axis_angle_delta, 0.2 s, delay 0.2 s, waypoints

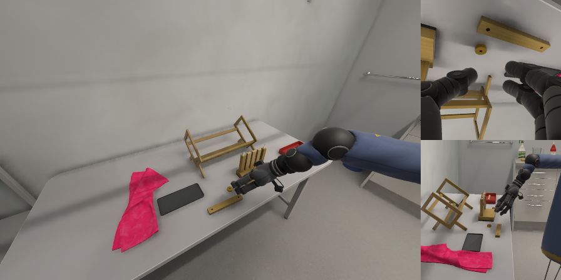R 582 10 109, 17 61 -77, -90 41 13, 38, tips 0 -31 177, 15 30 178, -15 29 178. Base. Camera 141 19 598, 81 23 -53, 27 -96 -1

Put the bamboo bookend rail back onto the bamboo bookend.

position: -2.4 2.3 -1.1; rotation: -0.57 -0.28 0.78 38.5; gripper: 3.7; index: 0.0 0.0 0.0; middle: 0.0 0.0 0.0
base: 0.0 0.0 0.0
